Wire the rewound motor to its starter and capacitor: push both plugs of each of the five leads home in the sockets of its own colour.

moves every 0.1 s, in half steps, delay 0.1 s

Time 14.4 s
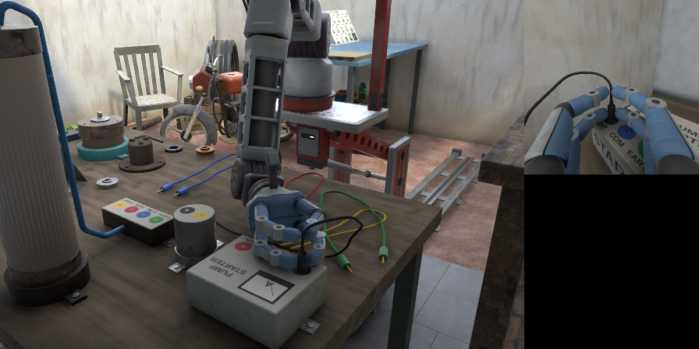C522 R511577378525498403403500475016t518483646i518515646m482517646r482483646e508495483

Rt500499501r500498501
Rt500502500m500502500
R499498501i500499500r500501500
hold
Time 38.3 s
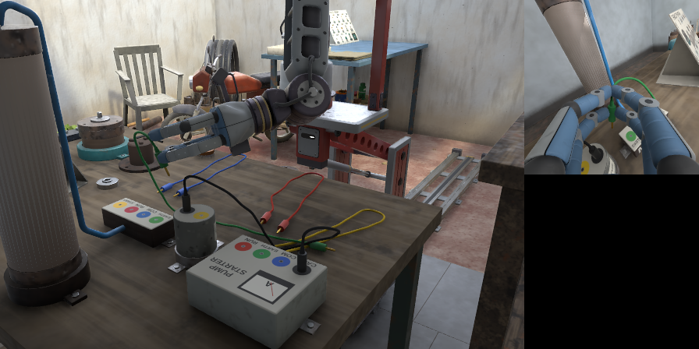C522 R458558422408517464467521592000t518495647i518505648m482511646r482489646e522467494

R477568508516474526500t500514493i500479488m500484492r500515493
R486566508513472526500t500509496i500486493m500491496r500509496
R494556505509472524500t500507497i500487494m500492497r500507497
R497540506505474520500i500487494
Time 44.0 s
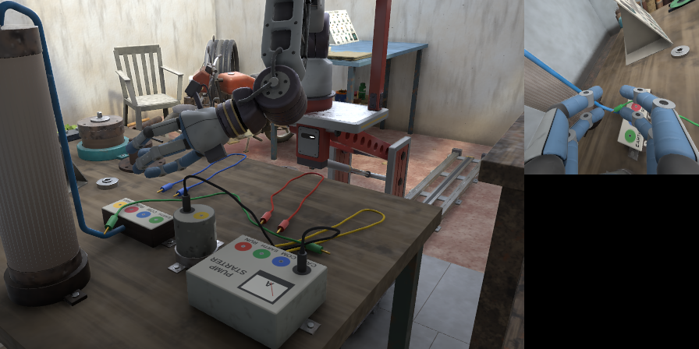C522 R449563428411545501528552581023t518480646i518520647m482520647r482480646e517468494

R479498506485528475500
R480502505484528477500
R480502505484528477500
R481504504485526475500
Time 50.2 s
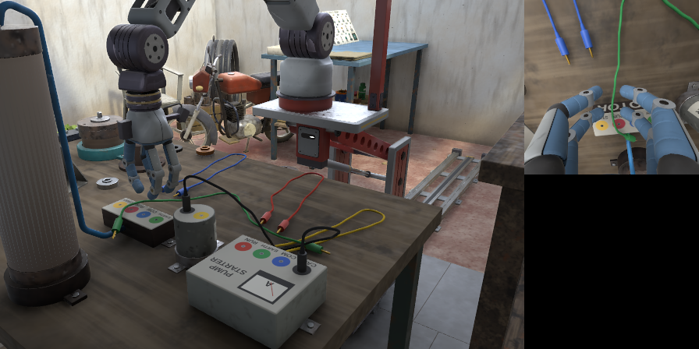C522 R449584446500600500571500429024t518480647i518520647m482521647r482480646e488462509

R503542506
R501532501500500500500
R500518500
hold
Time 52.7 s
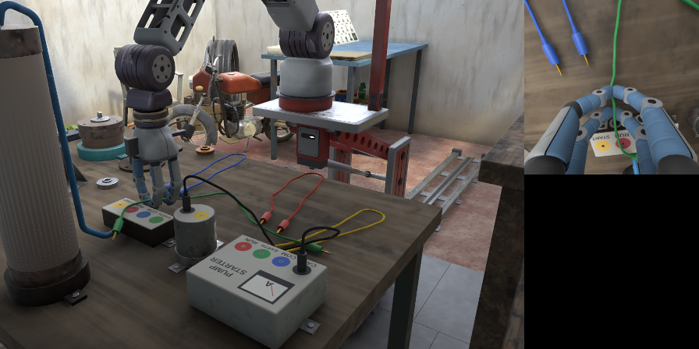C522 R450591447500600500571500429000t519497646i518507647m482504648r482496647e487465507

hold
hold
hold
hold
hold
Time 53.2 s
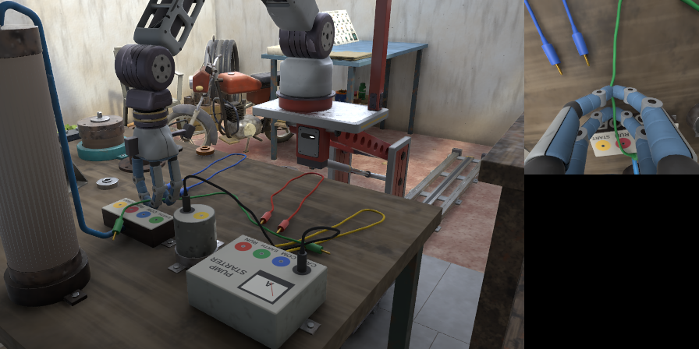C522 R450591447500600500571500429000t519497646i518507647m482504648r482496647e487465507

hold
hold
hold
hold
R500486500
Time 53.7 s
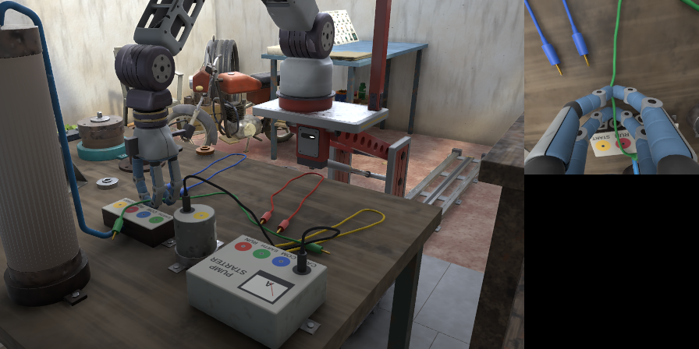C522 R450591447500600500571500429000t518497646i518507647m482504648r482496647e487465507

R500470500
R503448500
R503436500
R506426503
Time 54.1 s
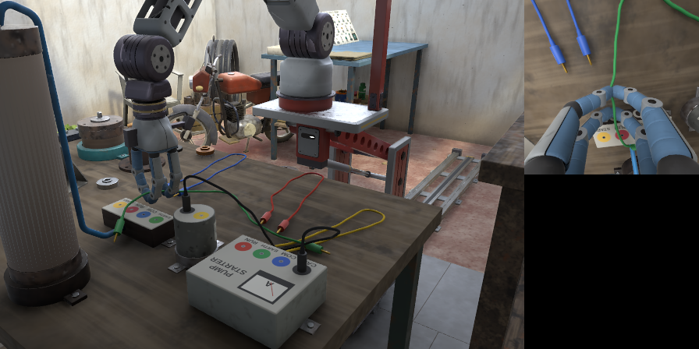C522 R450583447500600500571500429000t518497646i518507647m482504648r482496647e489460510

R508426506
R518428511
R528440515
R544466524
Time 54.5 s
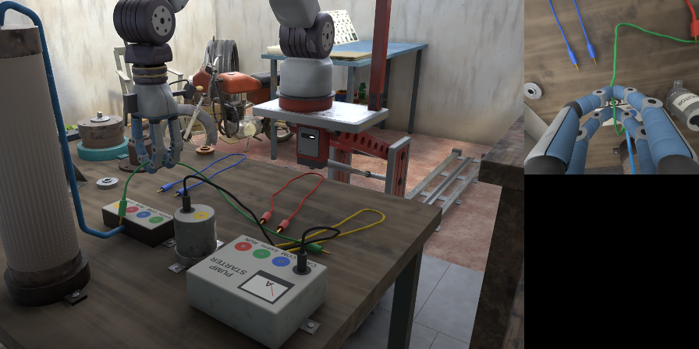C522 R453568448500600500571500429000t518497646i518507647m482504648r482496647e494452517

R558496530
R561516533
R553524533
R540522526
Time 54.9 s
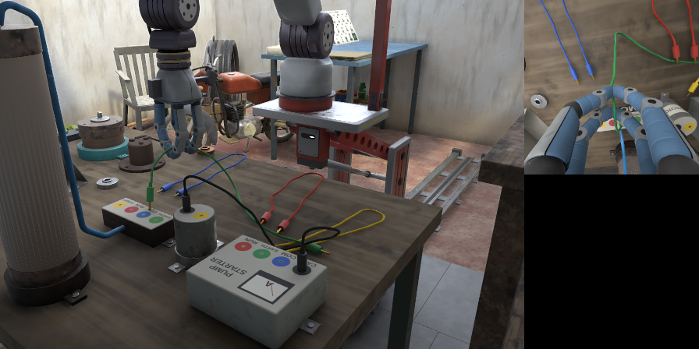C522 R464568454500600500571500429000t518497646i518507647m482504648r482496647e500446520

R526518517
R512510508
hold
hold
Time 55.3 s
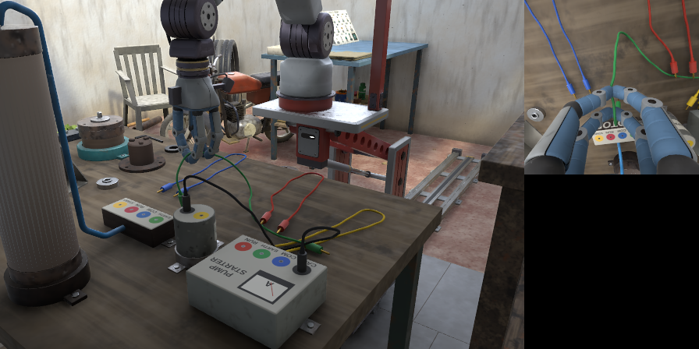C522 R469571457500600500571500429000t518497646i518507647m482504648r482496647e501445520

R500500500
hold
hold
R504510504
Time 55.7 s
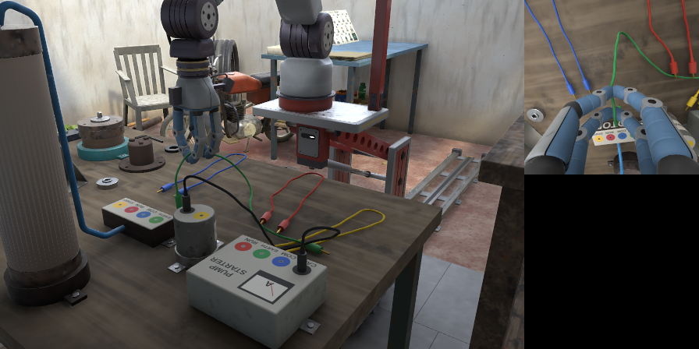C522 R469571457500600500571500429000t518497646i518507647m482504648r482496647e501445520

R508520512
R518530522
R523534531
R527536535
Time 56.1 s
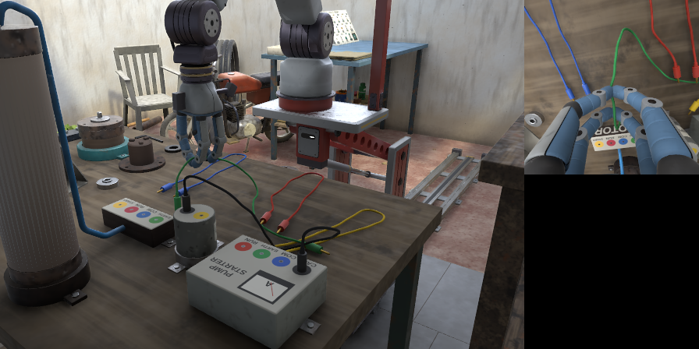C522 R471575460500600500571500429000t518497646i518507647m482504648r482496647e502445520

R526536533
R524538532
R522544529
R519548523
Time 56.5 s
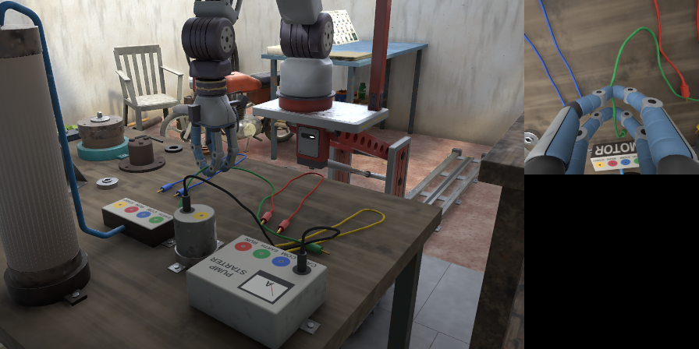C522 R476583467500600500571500429000t518497646i518507647m482504648r482496647e502446519

R515550519
R511540512
R507528507t500532477i500454463m500454460r500544462
R503514503t500522485i500465475m500465473r500533475
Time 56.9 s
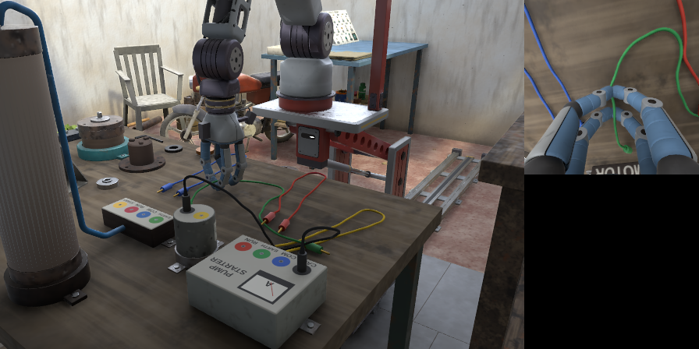C522 R479592471500600500571500429000t518497646i518507647m482504648r482496647e501449515

Rt500501496i500490493m500491492r500508493
Rt500485500i500510499m500513498r500487499
Rt500483501i500515500m500516500r500485500
Rt500482501i500517501m500514501
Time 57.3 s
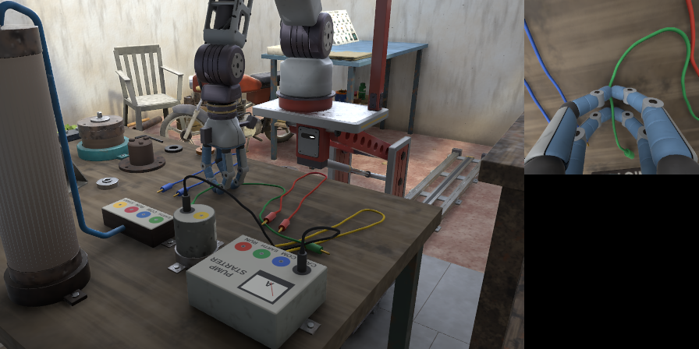C522 R480593471500600500571500429003t518489645i518509645m482508645r482491645e501450515

Rt500492500i500510501
Rt500499500i500503501
hold
Ri500498500
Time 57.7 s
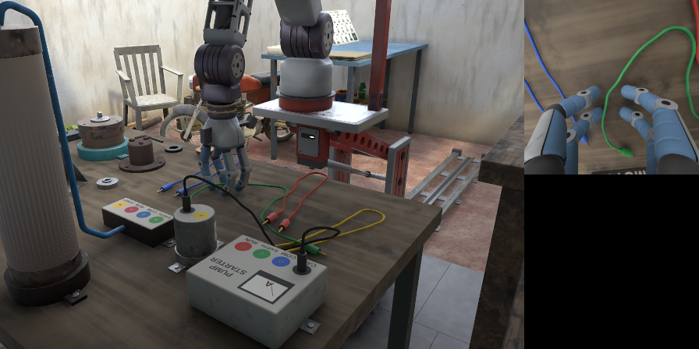C522 R480593471500600500571500429027t518478646i518522646m482520646r482480647e501450515

Rt500501500
Ri500499500
R500498500
R497490497
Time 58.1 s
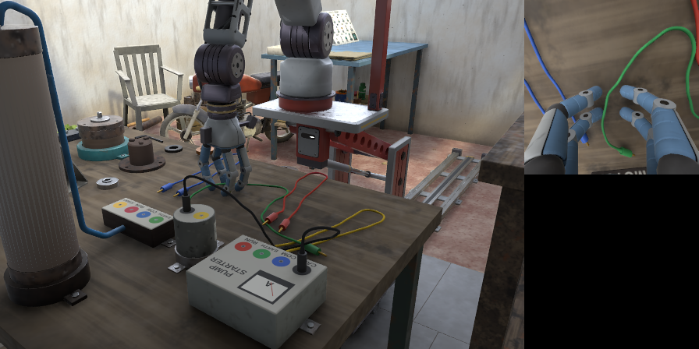C522 R479593471500600500571500429024t518480646i518520646m482520646r482480647e501449515

R495480491
R485474478501492499500
R476474468503484497500
R469480461503480497500
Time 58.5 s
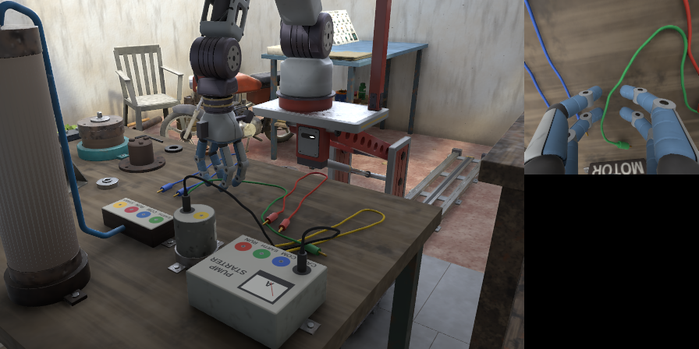C522 R477589467501600501574500433024t518480646i518520647m482520646r482480647e501449516

R468486456501480499500
R466492455501480499500
R468496456504480499500
R470498462504480499500
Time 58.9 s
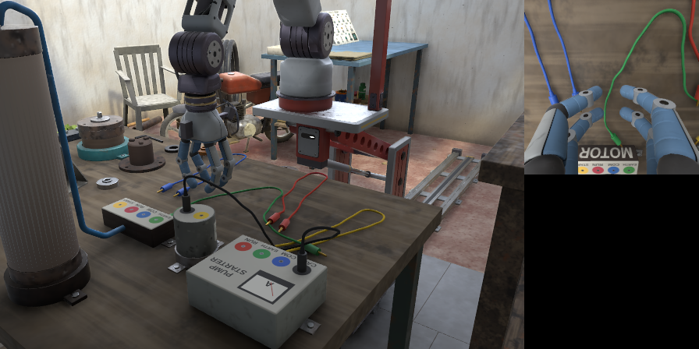C522 R470586458502600503583500445024t518480646i518520647m482520646r482480647e498453513

R476500468503482497500
R485500481
R495500491500496500500
R500498500
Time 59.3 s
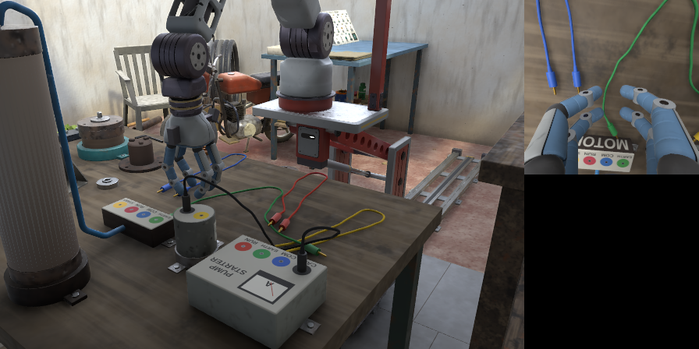C522 R466586454503600505588500452024t518480646i518520647m482520646r482480647e496457510

hold
hold
hold
R496480496500496500500
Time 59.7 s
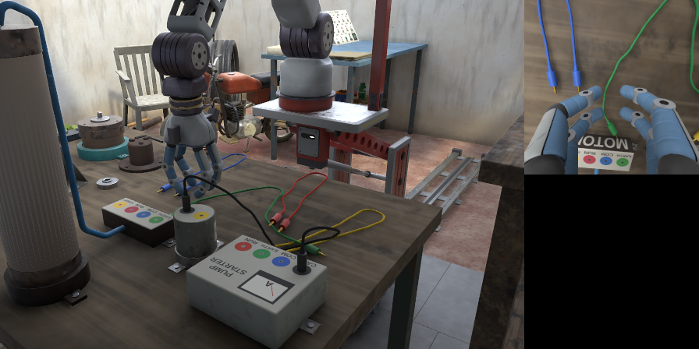C522 R466586454503600504588500452024t518480646i518520647m482520646r482480647e496456510

R491462487500492500500
R481460468499490501500
R472478452499488501500
R468504448500488500500
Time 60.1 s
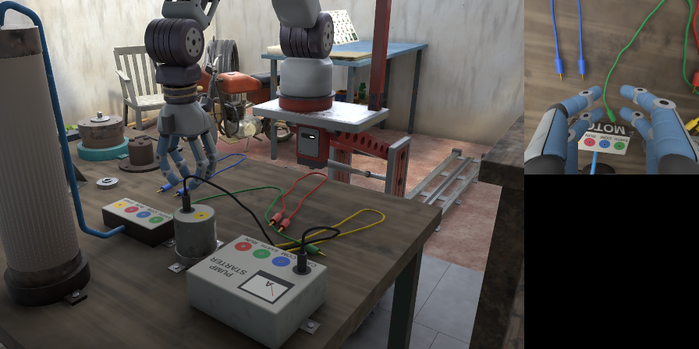C522 R463580448502600504591500458024t518480646i518520647m482520646r482480647e496457510

R471524454500488500500
R480536470500488500500
R489532485500490500500
R496520496
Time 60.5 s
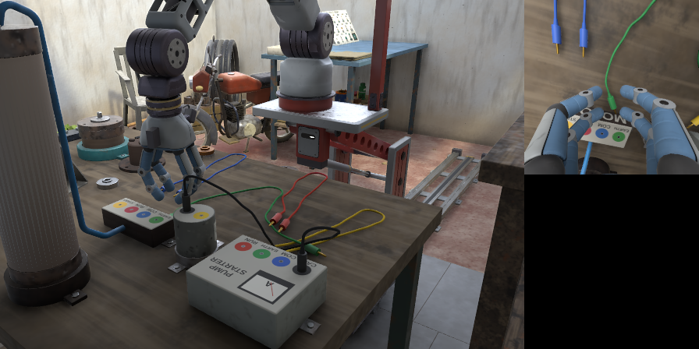C522 R458585441502600505594500466024t518480646i518520647m482520646r482480647e492465505

hold
R500500500500500500500
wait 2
R501510501
R501520501
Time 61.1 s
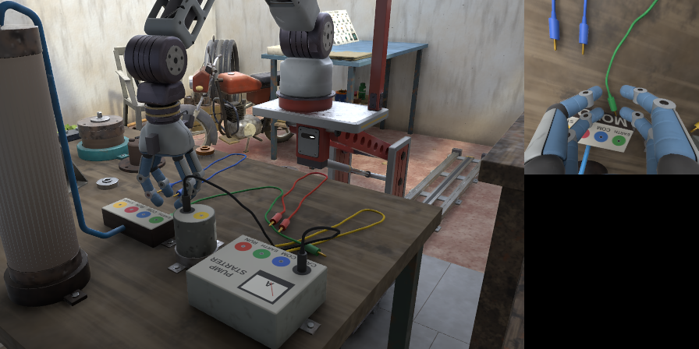C522 R458586441502600505594500466024t518480646i518520647m482520646r482480647e492465504

R501526501
R500524500
R500524500
R500524500t500501500i500498500m500499500r500502500
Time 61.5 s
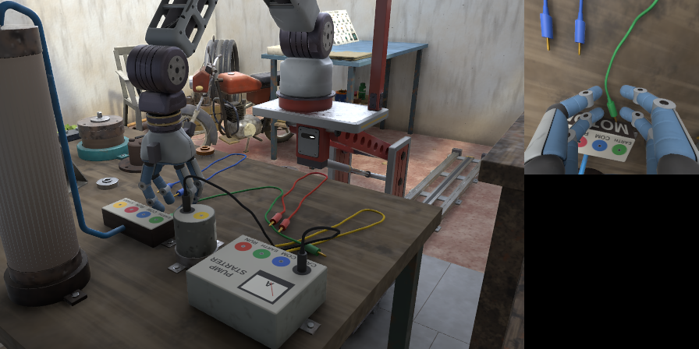C522 R458591441502600505594500466024t518480646i518520647m482520646r482480647e491468503

R500520500t500504500i500495500m500495500r500505500
R500512500t500504500
Rt500504500i500495500r500504500
Rt500504500i500495500m500495500r500505500
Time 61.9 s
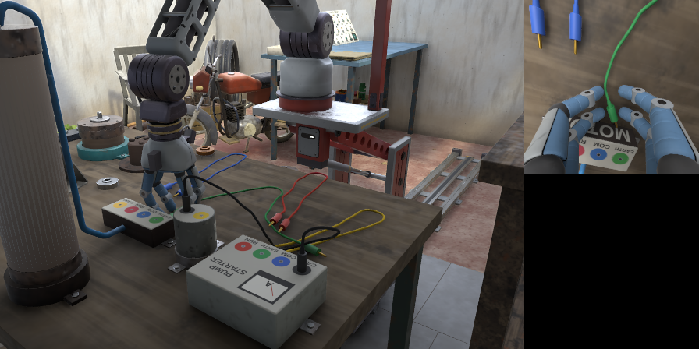C522 R458594441502600504594500466017t518483646i518516647m482517646r482483646e491469502

Rt500504500i500495500
Rt500504500i500495500m500496500r500504500
Rt500505500i500495500m500495500r500504500
Rt500505500i500495500m500501500r500504500
